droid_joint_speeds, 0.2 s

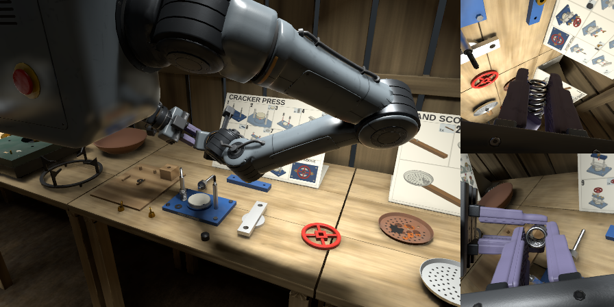R joints 54 50 -116 127 42 -27 -120, 404 -32 229, 70 66 -29, 59 -75 -30, 22. L joints 63 45 -100 125 -10 -39 21, 422 -5 214, 50 -62 -60, 77 0 64, 22. Torso joints 765. Base. Camera -368 -486 595, 82 40 -42, 43 -90 -2

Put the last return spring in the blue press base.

[0.03, 0.02, 0.00, 0.00, -0.06, 0.02, 0.05, 1.00, 0.00, 0.00, 0.00, 0.00, 0.00, 0.00, 0.00, 0.56, 0.000, 0.000, 0.000, 0.00]
